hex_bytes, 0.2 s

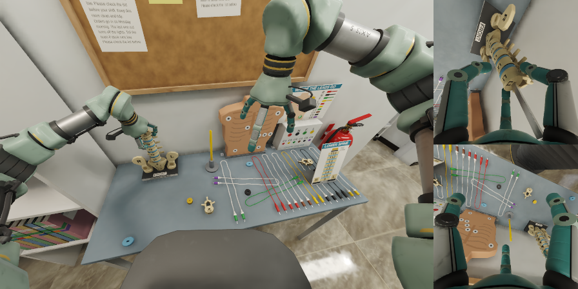R 126 250 325, 0 100 0, -100 0 -2, 142, tips 0 -82 147, 71 41 147, -71 41 147. L -317 428 486, -6 93 37, -93 -18 30, 58, tips 0 37 146, 31 -18 147, -33 -18 146. Base. Camera 1470, 0 69 72, 100 0 0

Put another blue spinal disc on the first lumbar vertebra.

8008008008008008000008008008008008008008008008008C579B70D800800800982800800800800800800800800800800800800
